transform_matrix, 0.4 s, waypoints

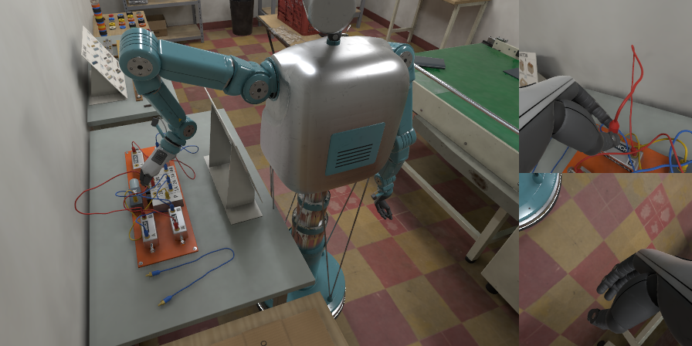R -22 -415 569, -68 -22 -70, 73 -11 -67, 25, tips 15 27 124, 21 67 125, 4 67 126. L 96 586 1022, 27 35 -89, 77 -63 -1, 3, tips 13 -33 125, 16 -56 126, 6 -45 63. Base. Camera -797 554 1795, 69 -28 -67, -36 -93 2
right matrix: -0.072 0.731 -0.679 -0.022 0.969 -0.110 -0.221 -0.415 -0.236 -0.673 -0.701 0.569; gripper: 0.025; thumb: 0.015 0.027 0.124; index: 0.021 0.067 0.125; middle: 0.004 0.067 0.126
left matrix: 0.570 0.775 0.273 0.096 0.689 -0.632 0.354 0.586 0.447 -0.013 -0.894 1.022; gripper: 0.003; thumb: 0.013 -0.033 0.125; index: 0.016 -0.056 0.126; middle: 0.006 -0.045 0.063
base: 0.000 0.000 0.000

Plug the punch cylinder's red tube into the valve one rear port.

right middle: 0.004 0.067 0.125
left matrix: 0.292 0.914 0.280 0.184 0.665 -0.405 0.628 0.590 0.688 0.002 -0.726 0.993; gripper: 0.000; thumb: 0.015 -0.044 0.122; index: 0.018 -0.047 0.123
